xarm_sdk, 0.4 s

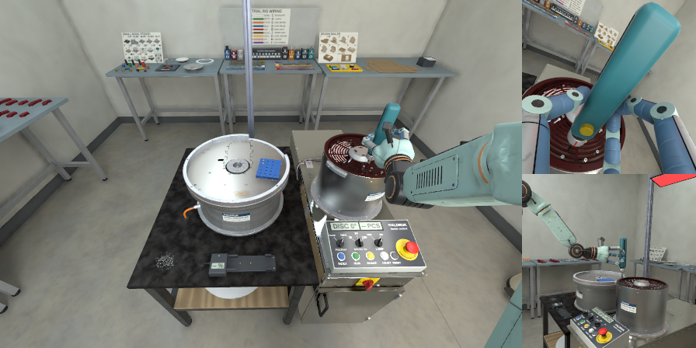R 585 -175 397, 96 -27 -11, -27 -96 0, 23, tips 0 -33 146, 7 11 141, -8 11 141. Base. Head -1 43. Camera 58 209 737, 74 -1 -68, -2 -100 0
arm.set_servo_cartesian([585.3, -175.0, 396.8, 179.2, -83.7, -15.2])
arm.set_gripper_position(139)
arm.move_thumb(0.0, -32.6, 146.2)
arm.move_index(7.5, 10.7, 141.1)
arm.move_middle(-7.7, 10.7, 141.5)
base.move(0.0, 0.0, 0.0)
head.move(-0.9, 42.6)

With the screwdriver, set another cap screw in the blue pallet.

arm.set_servo_cartesian([585.1, -173.3, 378.9, 179.8, -83.7, -15.7])
arm.set_gripper_position(50)
arm.move_thumb(0.0, 6.0, 124.5)
arm.move_index(9.6, -13.5, 134.1)
arm.move_middle(-9.4, -14.1, 134.2)
base.move(-0.1, 0.2, 0.0)
head.move(-1.0, 42.5)
